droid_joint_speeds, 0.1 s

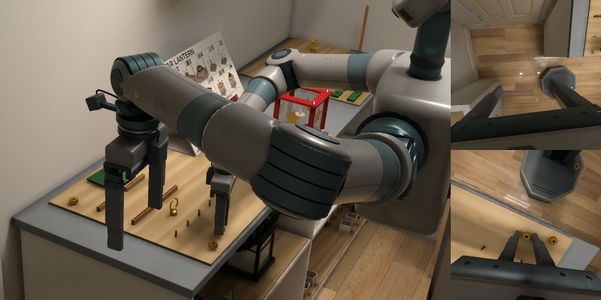R joints 73 29 -100 115 -112 80 79, 477 -89 31, -1 0 -100, -18 98 0, 37. L joints -7 113 17 118 115 -88 32, 427 477 391, 0 0 -100, 0 -100 0, 128. Torso joints 785. Base. Camera -44 1377 1068, 30 -83 -47, -92 -38 8

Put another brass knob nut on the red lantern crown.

[-0.01, 0.00, 0.00, 0.00, -0.01, 0.00, 0.00, 0.71, 0.00, 0.00, 0.00, 0.00, 0.00, 0.00, 0.00, 0.00, 0.000, 0.000, 0.000, 0.00]
